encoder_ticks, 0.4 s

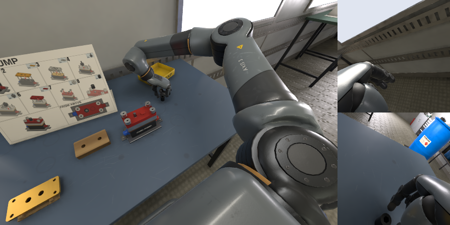R joints 96 56 -104 73 -86 105 -30, 562 -276 857, 0 0 -100, -51 -86 0, 16, tips 16 24 123, 26 69 125, 6 44 73, -13 40 65. L joints -35 59 64 135 61 -101 45, 313 566 1011, 0 1 -100, -70 -71 -1, 96, tips 17 13 122, 29 -106 123, 6 -107 125, -18 -107 121. Torso joints 532. Base. Camera 118 -41 1285, 57 -35 -74, -52 -85 0
3137,2685,869,2875,1069,3244,1709,16,16,24,123,26,69,125,6,44,73,-13,40,65,1646,2724,2781,3579,2737,899,2555,96,17,13,122,29,-106,123,6,-107,125,-18,-107,121,532,0,0,2048

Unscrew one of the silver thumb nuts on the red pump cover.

3248,2653,766,2829,1269,3298,1856,16,16,24,123,26,69,125,6,44,75,-13,40,67,1646,2723,2779,3579,2735,901,2556,96,17,13,122,29,-106,123,6,-107,125,-18,-107,121,533,0,0,2048
